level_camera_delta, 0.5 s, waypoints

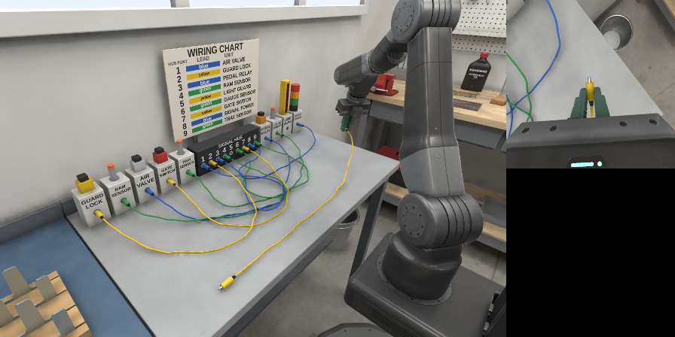R 372 441 1071, -4 97 24, 98 0 19, 11. Base. Camera 556, 1 51 86, 100 -1 0

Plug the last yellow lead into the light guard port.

R358545606501431501489 B500500500
